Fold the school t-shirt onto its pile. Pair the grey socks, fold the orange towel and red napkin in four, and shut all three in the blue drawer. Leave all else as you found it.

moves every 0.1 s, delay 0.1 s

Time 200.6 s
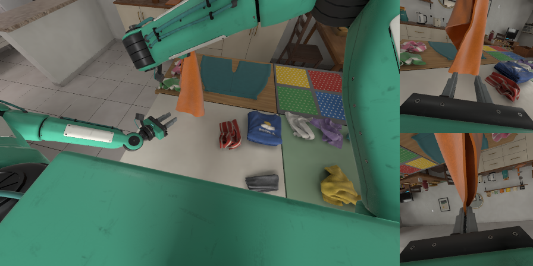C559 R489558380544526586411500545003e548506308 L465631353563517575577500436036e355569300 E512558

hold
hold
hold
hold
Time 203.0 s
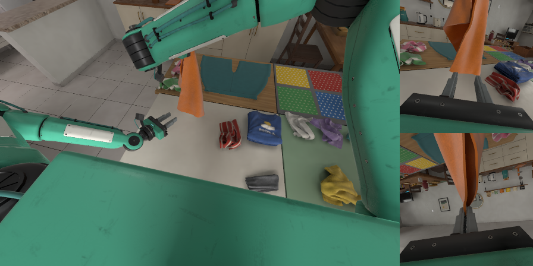C559 R489558380544526586411500545003e548506308 L465631353563517575577500436036e355569300 E512558

hold
hold
hold
hold
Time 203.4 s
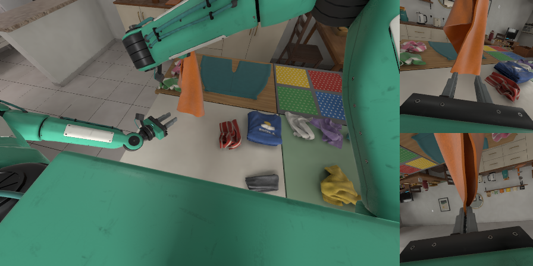C559 R489558380544526586411500545003e548506308 L465631353563517575577500436036e355569300 E512558

hold
hold
hold
hold
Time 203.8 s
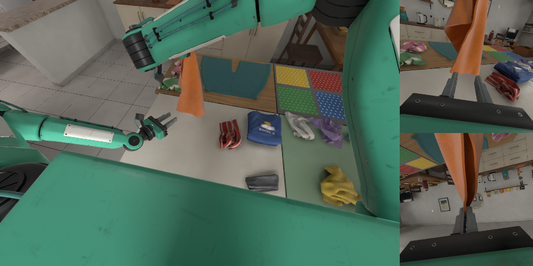C559 R489558380544526586411500545003e548506308 L465631353563517575577500436036e355569300 E512558

hold
hold
hold
hold
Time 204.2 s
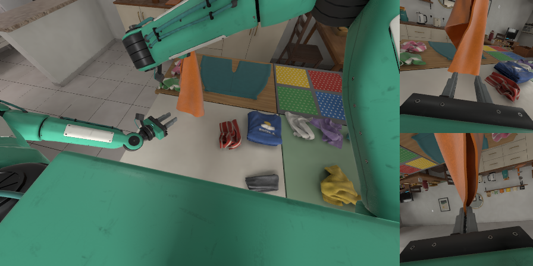C559 R489558380544526586411500545003e548506308 L465631353563517575577500436036e355569300 E512558

hold
hold
hold
hold
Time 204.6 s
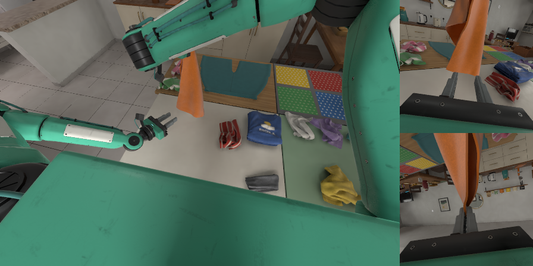C559 R489558380544526586411500545003e548506308 L465631353563517575577500436036e355569300 E512558

hold
hold
hold
hold
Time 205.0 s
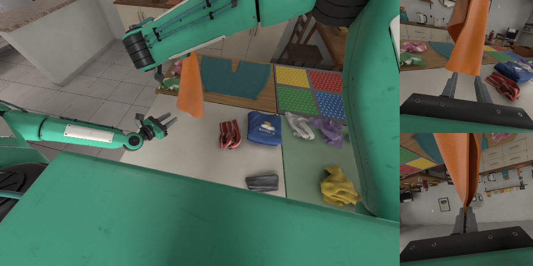C559 R489558380544526586411500545003e548506308 L465631353563517575577500436036e355569300 E512558

hold
hold
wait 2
L498500499500501500500
L496500500500504501500
